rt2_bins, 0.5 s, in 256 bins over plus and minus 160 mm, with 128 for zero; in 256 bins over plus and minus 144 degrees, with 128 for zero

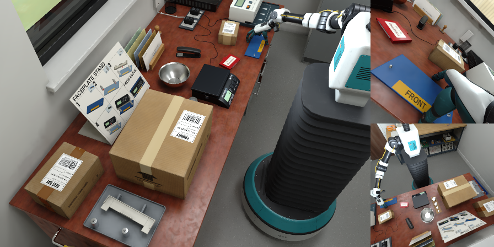R 382 -630 12, 2 1 -100, 100 0 2, 96, tips 15 -13 122, 24 105 125, 5 111 125, -10 40 64, -22 40 58. Base. Camera 363 1059 1284, 17 -59 -79, -96 -27 -1

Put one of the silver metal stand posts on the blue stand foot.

0 126 127 167 128 128 128 0 128 128 128 128 128 128 129 125 128 128 128 130 128 127 130 128 128 128
